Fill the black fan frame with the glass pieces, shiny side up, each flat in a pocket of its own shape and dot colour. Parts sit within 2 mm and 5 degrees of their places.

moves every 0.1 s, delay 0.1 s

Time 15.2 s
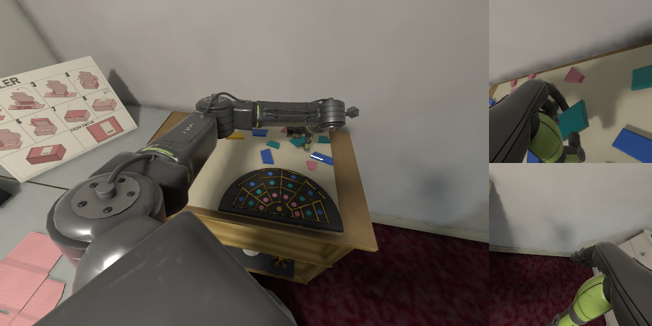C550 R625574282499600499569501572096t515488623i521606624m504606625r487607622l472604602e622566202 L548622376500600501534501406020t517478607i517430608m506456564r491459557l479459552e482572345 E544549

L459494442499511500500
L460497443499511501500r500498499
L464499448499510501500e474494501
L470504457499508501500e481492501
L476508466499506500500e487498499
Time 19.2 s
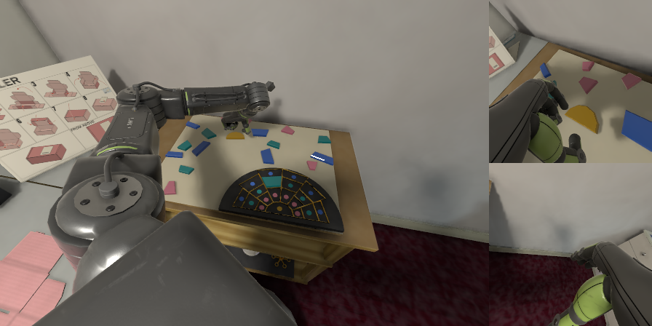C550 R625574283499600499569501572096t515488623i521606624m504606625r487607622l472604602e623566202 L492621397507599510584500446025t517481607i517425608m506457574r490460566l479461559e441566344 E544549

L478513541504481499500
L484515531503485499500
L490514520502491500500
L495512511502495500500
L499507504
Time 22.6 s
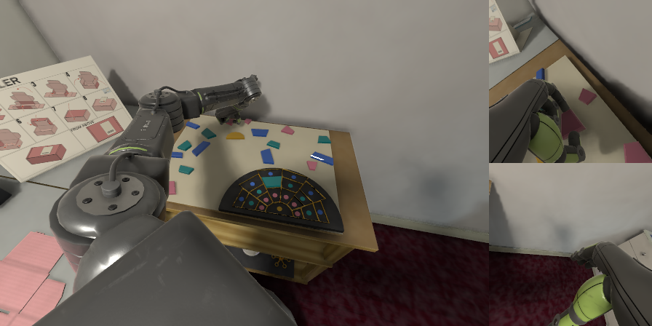C550 R625574283499600499569501572096t515488623i521606624m504606625r487607622l472604602e623566202 L483626414506598516594500465018t517477607i517431608m506457565r491460558l479460552e448569345 E544549

L506483478500523500500e469487494
L508486473500530500500i501509496m500499499r499499499l500499499
L510490469500535500500
L511493467500538500500
L512496466499539500500m500499499r500499499l500499500
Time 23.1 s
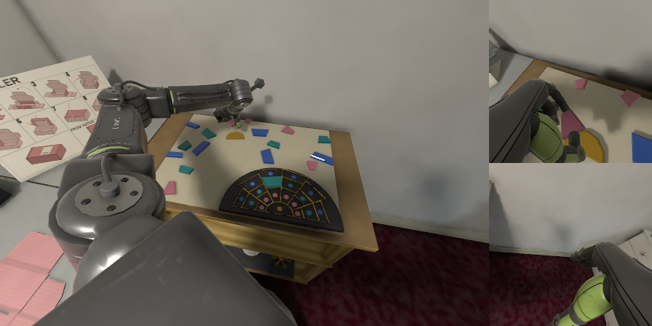C550 R625574283499600499569501572096t515488623i521606624m504606625r487607622l472604602e623566202 L488620401513599511560501420019t517477607i517431608m506456563r490458557l478459551e429563339 E544549

L512497466499539500500
L512498466500539499500
L512498466500539499500
L512499466499539500500
L512499467499540500500
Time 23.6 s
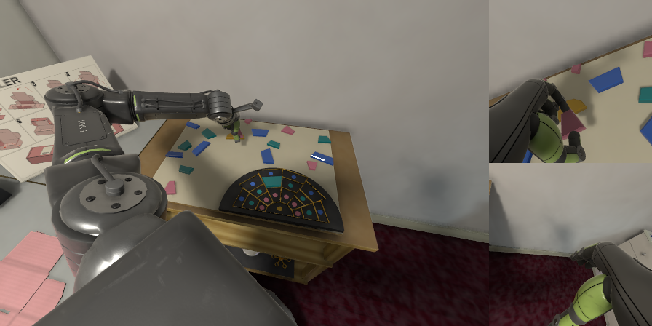C550 R625574283499600499569501572096t515488623i521606624m504606625r487607622l472604602e623566203 L495620382516599498490500400019t517477607i517431608m506455563r490458556l478458551e414557330 E544549

L512499467499539499500
L513498467500539499500
L513498467500539499500
L513499467499539499500
L513499467499539500500
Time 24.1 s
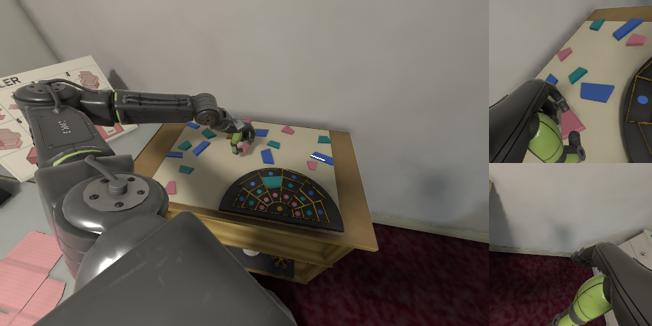C550 R625574283499600499569501572096t515488623i521606624m504606625r487607622l472604602e623566203 L502620364511599487426500433019t517477607i517431608m506455563r490458556l478458551e410555326 E544549

L513499467499539500500
L514499466499540500500
L514499465500540499500
L513499465500540499500
L513498466500539500500e523508518
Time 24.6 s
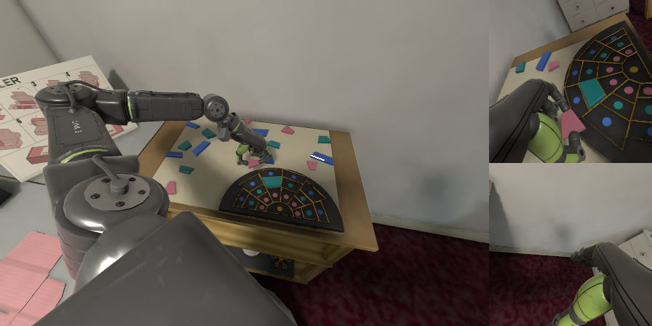C550 R625574283499600499569501572096t515488623i521606624m504606625r487607622l472604602e623566203 L508620348501598483400500493019t517477607i517431608m506455563r490458556l478458551e414558330 E544549

L513498466500539500500
L513498466500539500500
L511500467500537500500
L510500469500534500500
L509503475500527500500
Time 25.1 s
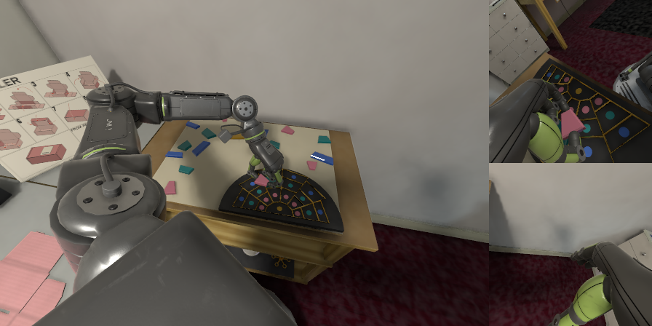C550 R625574283499600499569501572096t515488623i521606624m504606625r487607622l472604602e623566202 L515620328488598487424500565019t517477607i517431608m506455563r490458556l478458551e432564341 E544549

L507507481500521500500
L504510487499514500500
L502511492499508500500
L500507496
hold
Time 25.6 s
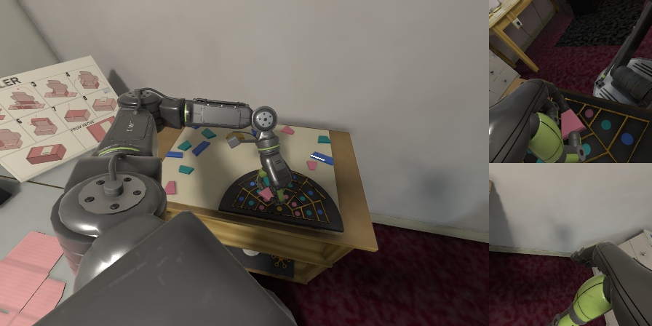C550 R625574283499600499569501572096t515488623i521606624m504606625r487607622l472604602e623566202 L518625322485598489442500581019t517477607i517431608m506455563r490458556l478458551e440568343 E544549

hold
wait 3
L500499500
hold
hold
hold
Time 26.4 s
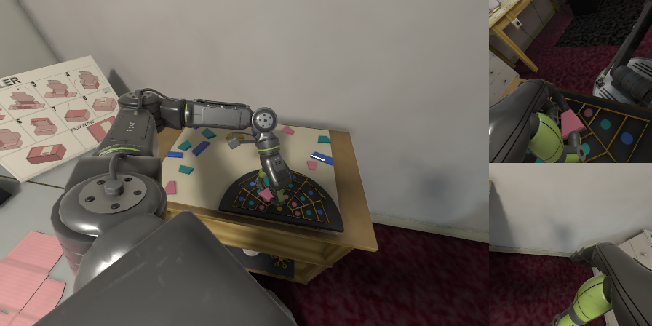C550 R625574283499600499569501572096t515488623i521606624m504606625r487607622l472604602e623566202 L518625323485598489442500581019t517477607i517431608m506455563r490458556l478458551e440568343 E544549

L499503499501501499500
L499507499
L499508499
L499508499
L499506500
L500503500t499494498i501507498e501498501
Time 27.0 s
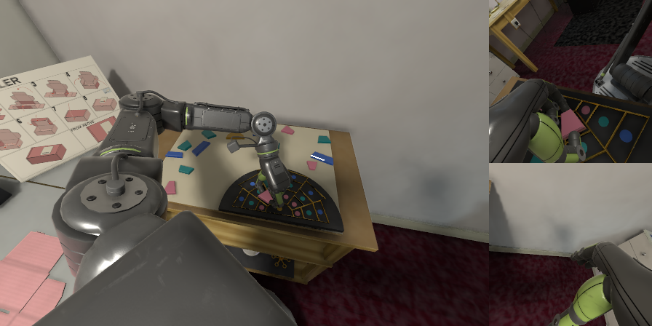C550 R625574283499600499569501572096t515488623i521606624m504606625r487607622l472604602e623566202 L517629323486598490442500582019t517477607i517431608m506455563r490458556l478458551e440570343 E544549

Lt500498499i501502499
L500499499t500501500i500499500
Lt500504500i500497500
Li499497500
hold
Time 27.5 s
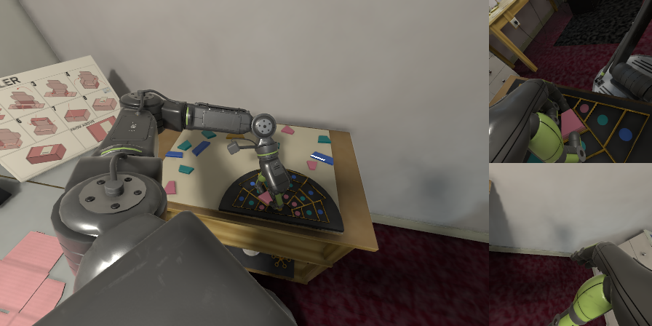C550 R625574283499600499569501572096t515488623i521606624m504606625r487607622l472604602e623566203 L518630323486599490442500582023t517480607i517429608m506455563r490458556l478458551e440569344 E544549

Lt499500500m500501505r500500503l501502502
L499495499m500502507r500501504l500501503
L499490500m500502508r500500505l501502505
L498485502500499500500m500500506r500501504l500501503
L495482504500497500500t501494500i501505500m500499505r500502506l501501505
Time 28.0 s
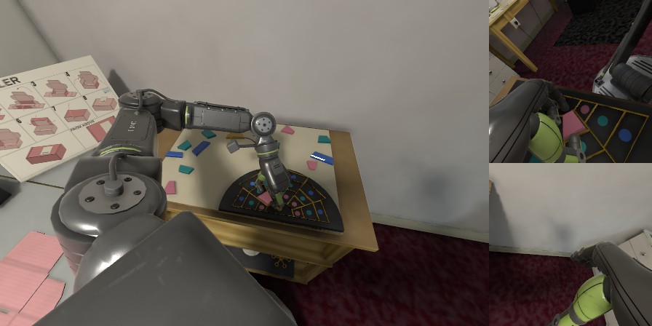C550 R625574283499600499569501572096t515488623i521606624m504606625r487607622l472604602e623566203 L517627323486599490442500582023t516480607i516427608m506457571r490458561l479460555e439568343 E544549

L489483512501492499500
L482486521501486499500
L473492533501479499500t500501499i500501499l500500501
L465497543501473498500t500499498i500504498m500500498r500499499l500500499
L459499550502469498500t500502499i500501499m500501500r500499500l500500501
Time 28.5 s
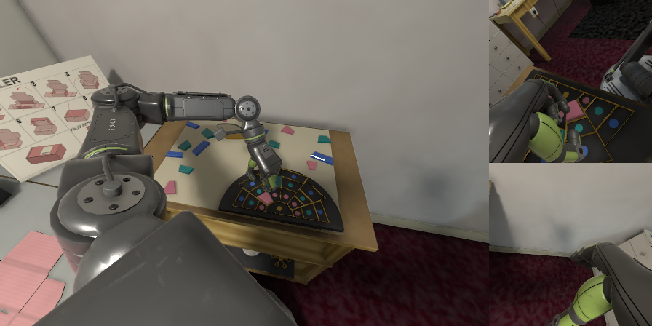C550 R625574283499600499569501572096t515488623i521606624m504606625r487607622l472604602e623566203 L508621335491599488423500564017t517476606i517432608m506456574r490460566l479461559e422561336 E544549

L457499553503467499500t500498499i500503499m500500499r500500499l500500499
L456499554503466499500t500499501i500498501m500500501r500500501l500500501
L456499553503466499500
L456499554503466500500
L457499554503466500500
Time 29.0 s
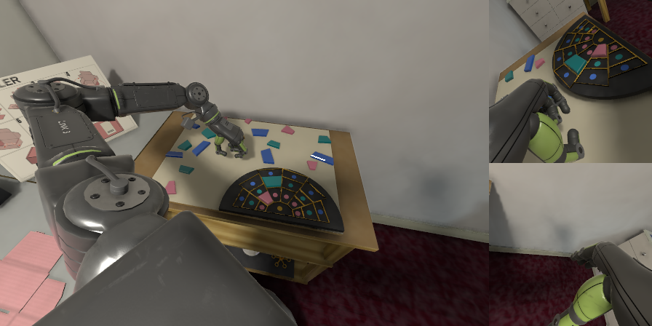C550 R625574283499600499569501572096t515488623i521606624m504606625r487607622l472604602e623566203 L484621364501599490400501506015t517474606i517432608m506456574r490460566l479461560e407553323 E544549

L457499554503466501500
L457499553503466501500e493498493
L457499553504466502500e497501497
L458500553503466502500
L461505550502468502500
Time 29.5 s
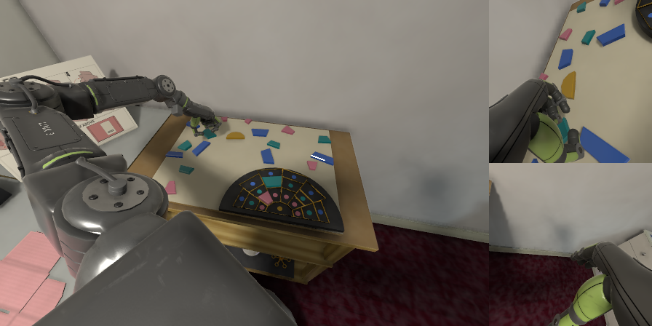C550 R625574283499600499569501572096t515488623i521606624m504606625r487607622l472604602e623566202 L460621394503600496417501445015t517474606i517432608m506456574r490460566l479461560e405552320 E544549

L465509546502471502500
L472513538502476502500
L479515529502481502500
L487515518502488502500
L494513509501493501500
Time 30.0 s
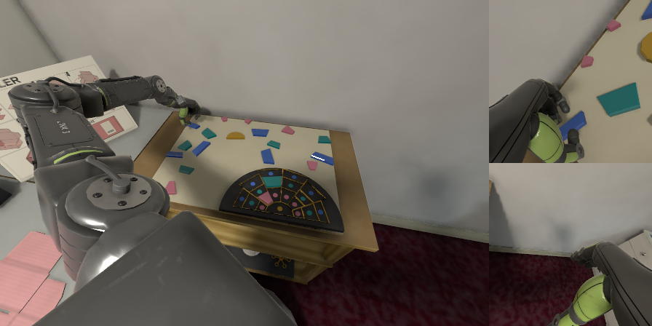C550 R625574283499600499569501572096t515488623i521606624m504606625r487607622l472604602e623566202 L442627415502600500450501413015t517474606i517432608m506456574r490460566l479461560e410556326 E544549

L499507503
L500502500
hold
hold
L501498499
hold
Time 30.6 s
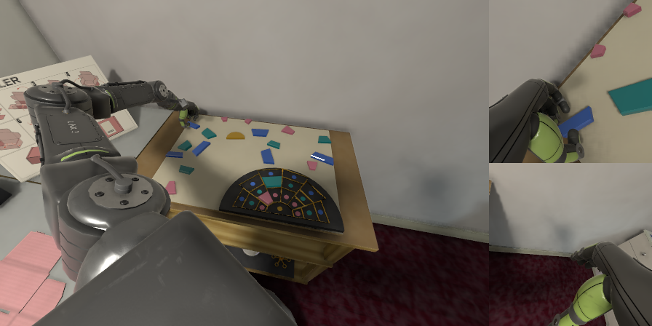C550 R625574283499600499569501572096t515488623i521606624m504606625r487607622l472604602e623566202 L441630417501600500454501411015t517474606i517432608m506456574r490460566l479461560e411557327 E544549

L501500499500500501500
L501505499500499501500
L501507499
L500507499
L500504499
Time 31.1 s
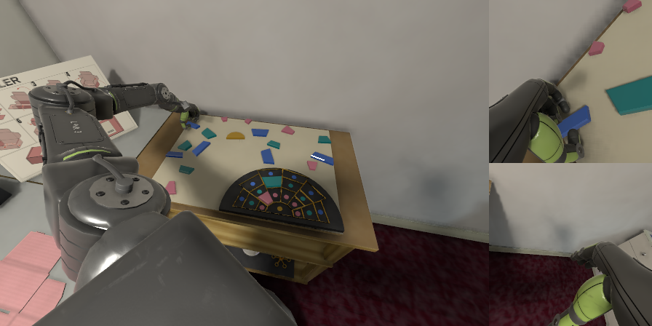C550 R625574283499600499569501572096t515488623i521606624m504606625r487607622l472604602e623566202 L441633417500600500454500411015t517474606i517432608m506456574r490460566l479461560e412557328 E544549

L500501499
Lt500495500i500505500
hold
Li500505500
Lt501499500i501505500
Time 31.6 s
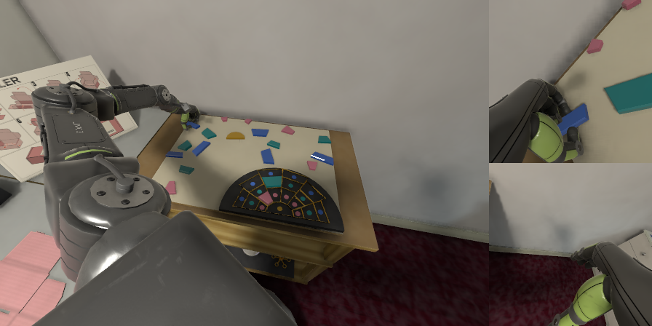C550 R625574283499600499569501572096t515488623i521606624m504606625r487607622l472604602e623566202 L441634417500600500454500411009t517470607i518436608m506456574r490460566l479461560e412558328 E544549

Lt500501499i500502499r500500499l500500499
Lt501497498i501504497m500500497r500500497l500500497
L500499499t500494497i501506496l501500497
Lm500500497r500500497
L500498499t500493497i501508497m500500497r500500497l501499498
L500497499m500500497r500500497l501499498
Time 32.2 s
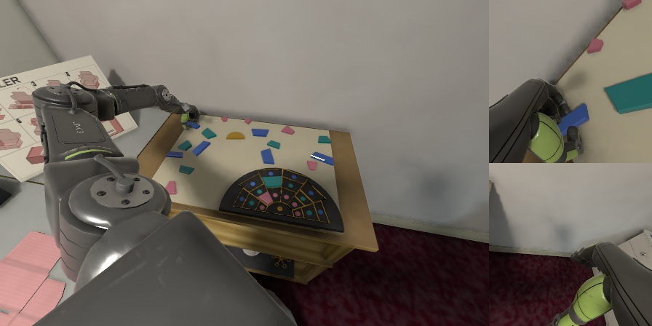C550 R625574283499600499569501572096t515488623i521606624m504606625r487607622l472604602e623566202 L441634417500600500454500411008t518470606i518437607m506456571r490460563l479461557e412558328 E544549

L500494499m500500497r500500497l500500498
L500490499m500500497r500500497l500500498
L501486497
L504483495500501500500m500500497r500499497l500499498
L510481490500503500500
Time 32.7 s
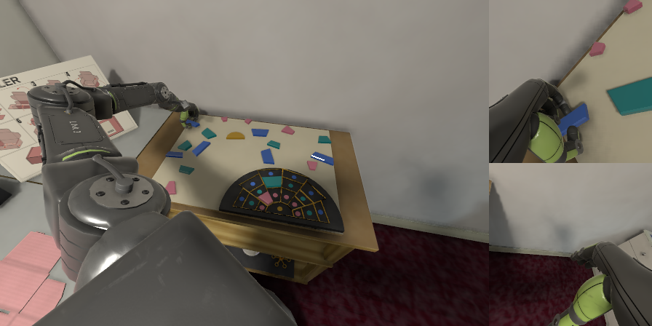C550 R625574283499600499569501572096t515488623i521606624m504606625r487607622l472604602e623566202 L442630416500600500454500411008t518470606i518437608m506456566r490460559l479460553e411556327 E544549

L517480483500504500500
L527481474500507500500m500499498r499499499l500499499
L537484465500509500500
L545488457500511500500
L550492453500513500500r500498499l500500499
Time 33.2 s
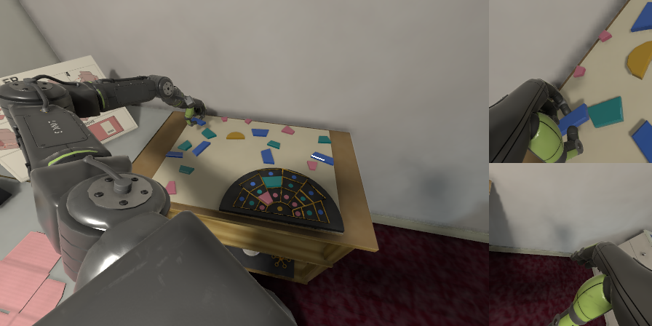C550 R625574283499600499569501572096t515488623i521606624m504606625r487607622l472604602e623566202 L456622404500600501444500417008t518470606i518437608m506455563r490458557l478458552e405551321 E544549

L552496451500514500500
L553498450500514500500
L553499450499513500500
L553499451499513500500
L553499451499514500500
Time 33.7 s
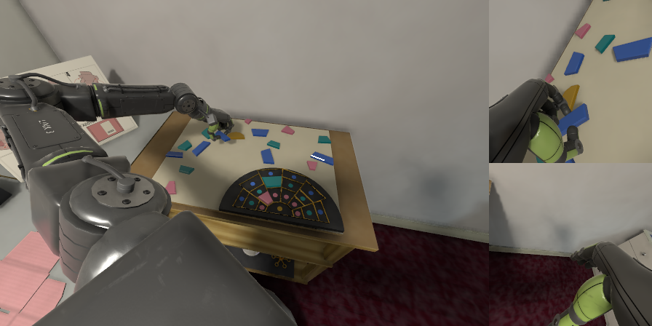C550 R625574283499600499569501572096t515488623i521606624m504606625r487607622l472604602e623566203 L485621378499600501425500434008t518470606i518437608m506455563r490457556l478458551e406551322 E544549

L553499450500514499500
L552499450500513499500
L552499451500513500500
L552499451499513500500e535520526
L553499451499513500500
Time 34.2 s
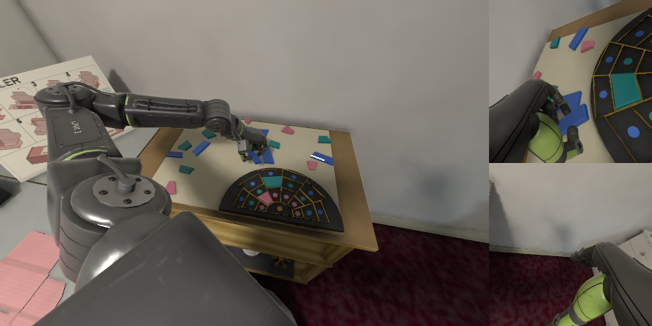C550 R625574283499600499569501572096t515488623i521606624m504606625r487607622l472604602e623566203 L511621355499600501412500452008t518470606i518437608m506455563r490457556l478458551e415559331 E544549

L553499451500514500500
L552500451500514500500
L549499452500513499500
L546499455500512499500e559517512
L540501461500510500500e553513508
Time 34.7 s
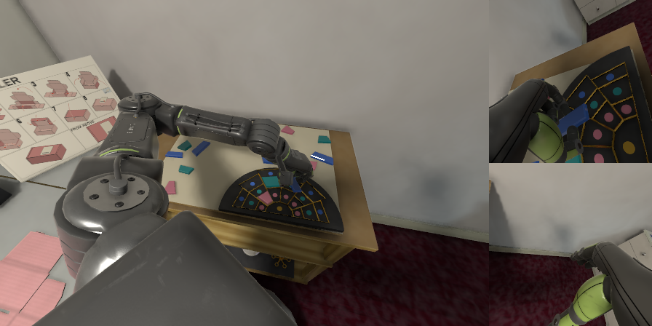C550 R625574283499600499569501572096t515488623i521606624m504606625r487607622l472604602e623566203 L540621329499600500403499476008t518470606i518437608m506455563r490457556l478458551e442571344 E544549

L533505469500508500500e544512503
L523509478500506499500
L513512486500504499500
L506510492
hold
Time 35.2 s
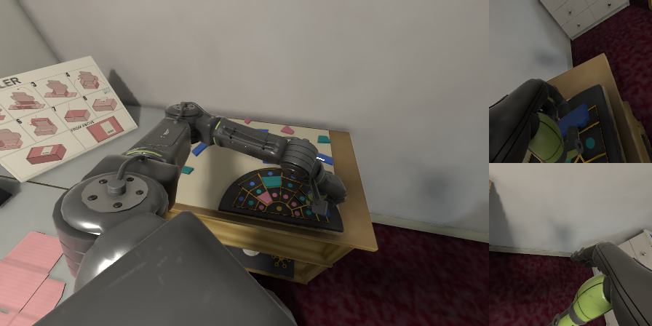C550 R625574283499600499569501572096t515488623i521606624m504606625r487607622l472604602e622566203 L556626314499600501400499490008t518470606i518437608m506455563r490457556l478458551e463579345 E544549

hold
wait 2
L499499500
hold
L498499500
hold
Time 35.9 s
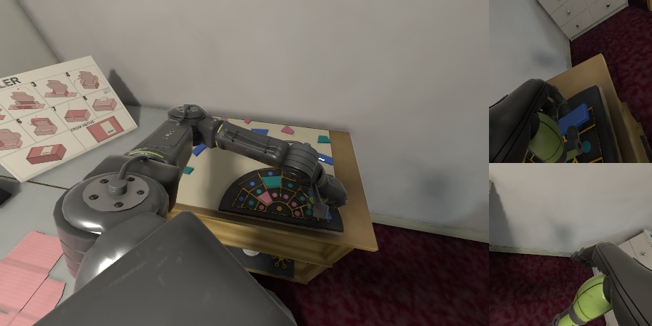C550 R625574283499600499569501572096t515488623i521606624m504606625r487607622l472604602e623566203 L556627314500600501400500490008t518470606i518437608m506455563r490457556l478458551e463579345 E544549

hold
hold
L499501500
L499503499
L499506499
L499507499
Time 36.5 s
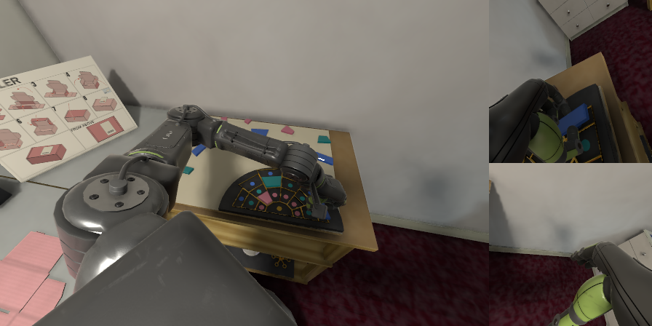C550 R625574283499600499569501572096t515488623i521606624m504606625r487607622l472604602e623566203 L556628314499600501400500490008t518470606i518437608m506455563r490457556l478458551e463580345 E544549

L499505500
L500502500t500495498i502507497
Lt500498499i501502499
Lt500501500i500499500
L499499499t500503500i499497500
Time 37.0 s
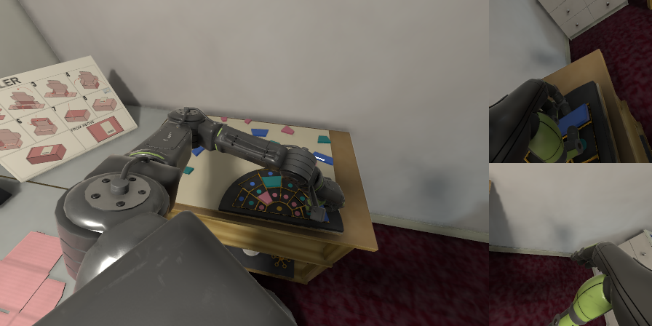C550 R625574283499600499569501572096t515488623i521606624m504606625r487607622l472604602e623566203 L556630314499600501400500490009t518470606i518437608m506455563r490457556l478458551e463580345 E544549

Lt500503500
hold
Li500499500m500501505r500502503l500501504
L499495500m500502507r500501503l500501503
L499490500m500502507r500502506l501502505
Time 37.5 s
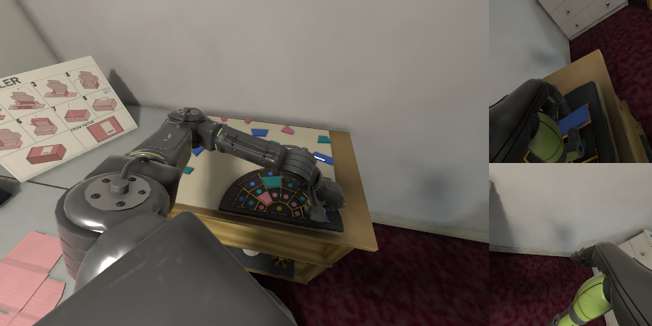C550 R625574283499600499569501572096t515488623i521606624m504606625r487607622l472604602e623566203 L556630314499600501400500490013t518473606i517434608m506456564r490457556l478459552e463581345 E544549

L500485502500499500500m500500506r500501503l500500503
L502482506500497500500t499505500i499494499m500499504l500499503
L505483515500492500500m500499503r500500502l500500502
L508486526500487500500i499496500
L513491540500480500500r500500502
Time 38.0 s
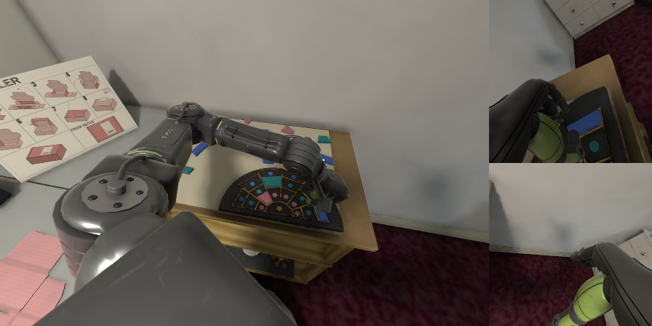C550 R625574283499600499569501572096t515488623i521606624m504606625r487607622l472604602e623566203 L558622319499600500402500482020t517477606i517429607m506457574r490459562l478460557e464577346 E544549

L517497551500474500500r500500502l501500501e511497501
L519499558501470499500r500500502e516498500
L520499562501469499500e522499499
L519501560500469500500r500501501l500501501e525500498
L518505556500471500500r500501501
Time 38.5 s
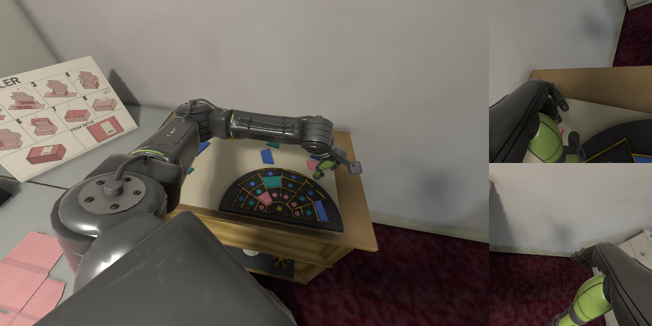C550 R625574283499600499569501572096t515488623i521606624m504606625r487607622l472604602e623566202 L567621349500600500423500436020t517478606i517428608m506457574r490459565l479460559e473576346 E544549

L515510545501477500500
L511514534501482500500
L507514523501488499500
L504512513501493499500
L501507505501497500500
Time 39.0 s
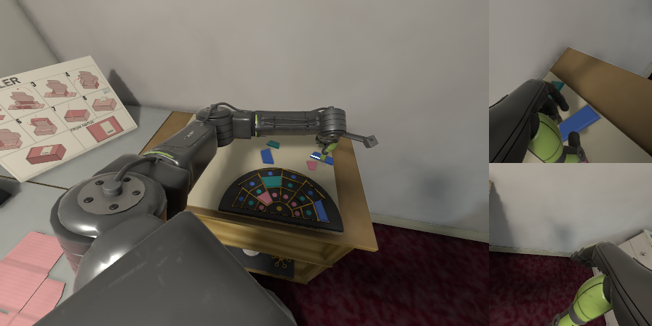C550 R625574283499600499569501572096t515488623i521606624m504606625r487607622l472604602e622566202 L573627368500600500450500413020t517478606i517428608m506457574r490460566l478461560e483579343 E544549

hold
L499500500
hold
L499500499
L500504499
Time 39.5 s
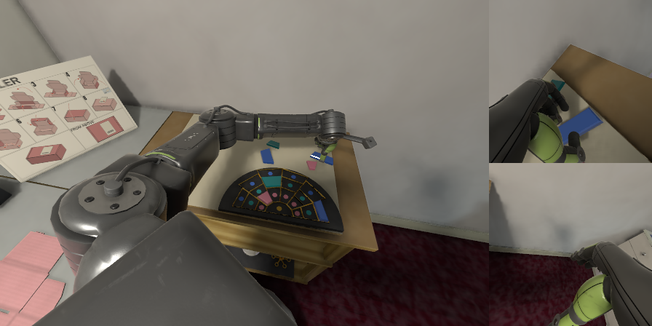C550 R625574283499600499569501572096t515488623i521606624m504606625r487607622l472604602e622566202 L573629369500600500451500413020t517478606i517428608m506457574r490460566l478461560e483579343 E544549

L500509499
L499509499
L499506499
L499503500
Lt501495500i501505500
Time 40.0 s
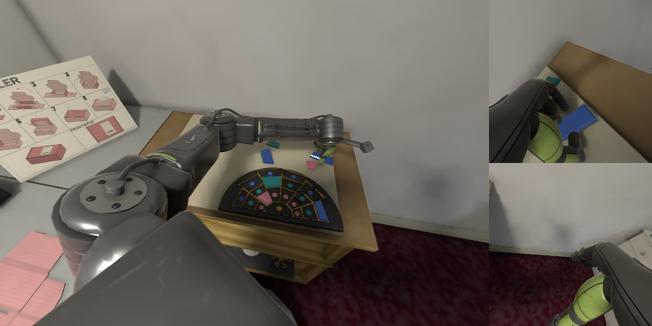C550 R625574283499600499569501572096t515488623i521606624m504606625r487607622l472604602e622566202 L573633369500600500451500413020t517478606i517428608m506457574r490460566l478461560e483581342 E544549

hold
L500499499i501505500
Lt499503500i500505500
Lt500503500i500501500
Lt500499499i500502499m500500499r500500499l501500499
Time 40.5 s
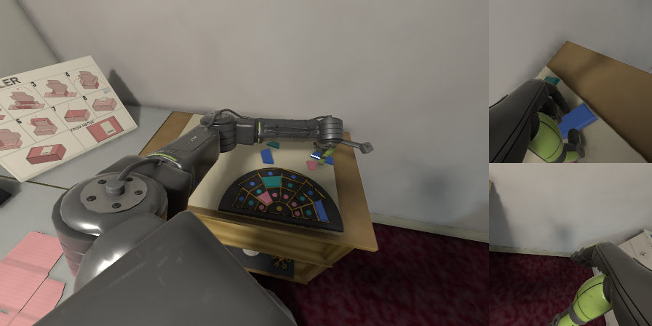C550 R625574283499600499569501572096t515488623i521606624m504606625r487607622l472604602e622566202 L573633369500600500451500413015t517475607i517435608m506457574r490460566l478461560e484581342 E544549

Lt500495499i500504498m500500497r500500497l501499498
L499498499t500495499i501504498l501500497
L499497500t500495498i501506498m500500497r500500497
L499493500t500494498i501507498m500500497r500500497l500500498
L499489500t500493497i501508497m500500497r500500497l500500498
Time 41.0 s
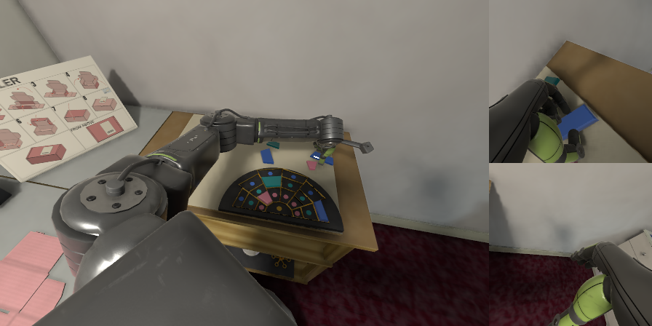C550 R625574283499600499569501572096t515488623i521606624m504606625r487607622l472604602e622566202 L573632369500600500451500413014t517474607i517434608m506456570r490460562l479461556e484581342 E544549

L498484499501501500500m500500497r500500497l501499498
L496481498501504500500
L493480497500509500500m500500497r500499497l500499498e488489506
L488481495499515500500e480488508
L482484493500523500500m500500497l500500498e471490508
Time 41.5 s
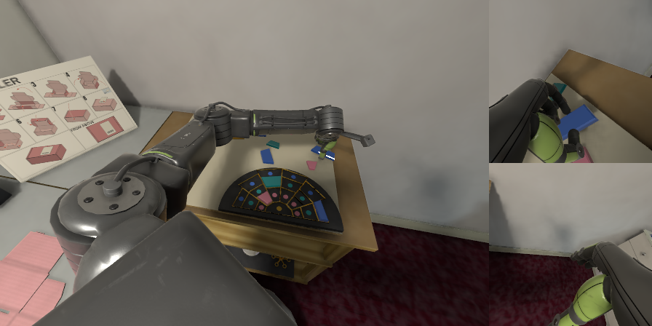C550 R625574283499600499569501572096t515488623i521606624m504606625r487607622l472604602e622566202 L571624368500600501443500418014t517474607i517434608m506456566r490460558l479460553e481578344 E544549

L478488491500530500500e464491507
L475493490499534500500m500499498r499499499l500499499
L473497489499537500500
L473498489500538500500
L473499489500538500500r500498499l500499499
